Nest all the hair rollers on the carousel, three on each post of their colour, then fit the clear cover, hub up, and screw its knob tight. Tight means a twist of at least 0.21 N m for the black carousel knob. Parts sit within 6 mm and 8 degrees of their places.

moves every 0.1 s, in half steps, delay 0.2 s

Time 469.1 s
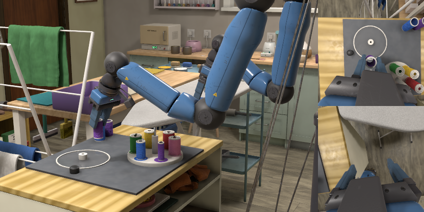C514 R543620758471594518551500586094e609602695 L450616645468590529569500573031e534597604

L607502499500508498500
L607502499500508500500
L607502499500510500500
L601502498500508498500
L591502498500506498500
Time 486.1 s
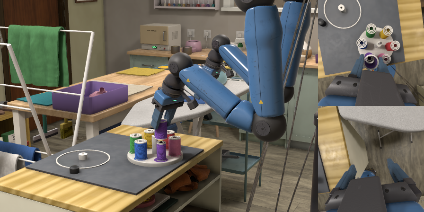C514 R543620758471594518551500586094e609602695 L498618644473591533577499564040e574601586

L500522500
L500518500
L500512500
hold
hold
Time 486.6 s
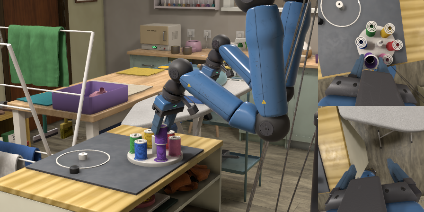C514 R543620758471594518551500586094e609602695 L498623644473591533577499564040e576601585

hold
L500540500
L500576500
L500566498
L502540498500500502510
L500518500
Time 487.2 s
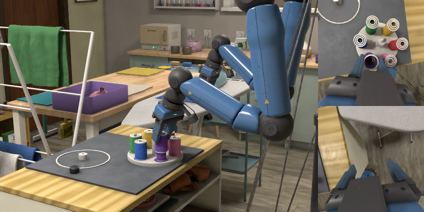C514 R543620758471594518551500586094e609602695 L498631644473591533577499564040e579600583

hold
hold
hold
hold
L502482500
L500460500
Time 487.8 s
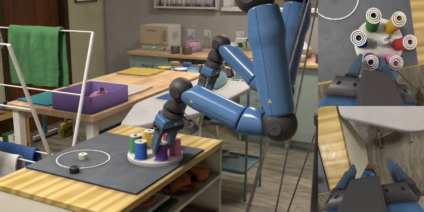C514 R543620758470594518551500586094e609602695 L498637644473590533577500564050e580600582

L496438501500498498500
L484428503498494498500
L451456510498490498500
L416492517497488496490
L402514518497486496500
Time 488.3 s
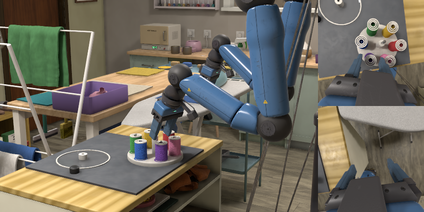C514 R543619758470594518551500586094e609602695 L497624644473591532576500565050e575601585

L400522518498484498500
L404524519498484498500
L405524517498486498500
L405524517498486498500
L404526519498484498500
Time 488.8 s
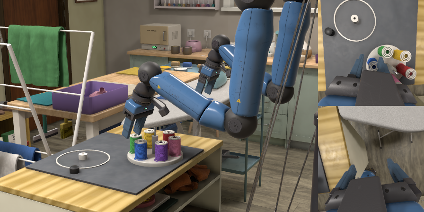C514 R543620758471594518551500586094e609602695 L471627649472592526566499575040e554602598

L404528519498484498500
L406528519498486498500
L413528516498488498500
L425528514498490500500
L449526510500494500500
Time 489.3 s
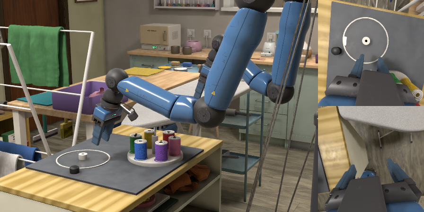C514 R543620758470594518551500586094e609602695 L445635654471594520555499584040e532596608

L469520507
L486510502
hold
hold
hold
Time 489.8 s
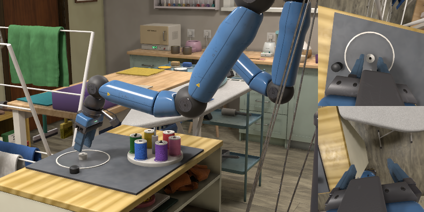C514 R543620758471594518551500586094e609602695 L432640657471594518551499586040e521590613

hold
hold
L500516500
L500532500
L502532500
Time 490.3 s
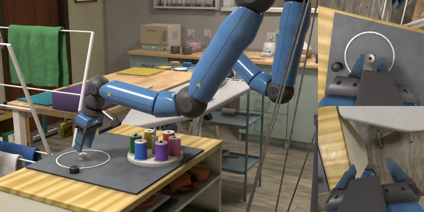C514 R543620758471594518551500586094e609602695 L432641657471594518551499586040e521590612

L502526500500500500484
L500516500
L500506500
L500502500
hold
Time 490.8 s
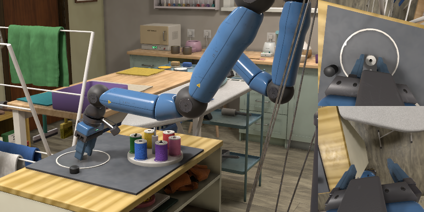C514 R543620758471594518551500586094e609602695 L432648657471594518551499586032e521590612

hold
L502498500
L502482500
L502460500
L520436501500496500500
L543422503500492500500
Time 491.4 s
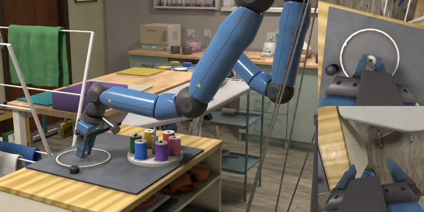C514 R543620758471594518551500586094e609602695 L432645657471594518551499586028e522591612

L561418502500488500500
L573422503500484500500
L584434505500482500500
L592446504498482500500
L598460505500482500500
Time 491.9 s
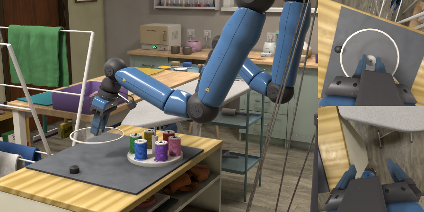C514 R543620758471594518551500586094e609602695 L447625657469594515541499591028e530595611

L602474506500484498500
L608488505500484498500
L608498505500482500500
L602502504500484500500
L590502504500488498500
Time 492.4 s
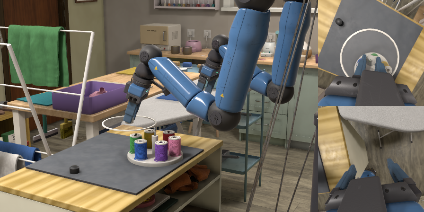C514 R543620758471594518551500586094e609602695 L475617659467594509526500597028e545600608

L565506504500492498500
L541510504
L518506501
hold
hold
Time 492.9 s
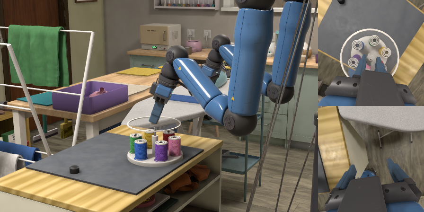C514 R543619758470594518551500586094e609602695 L493618659466594506518500598028e556602601

L500508502
L500514502
L500516500
L500516500
L500510500
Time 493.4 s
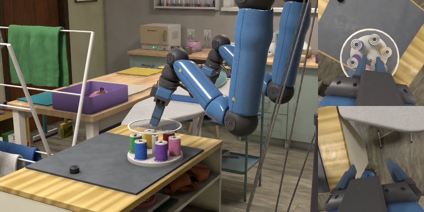C514 R543620758471594518551500586094e609602695 L493621660467594506518500598028e557602600

hold
hold
L502516500
L502532500
L500530498
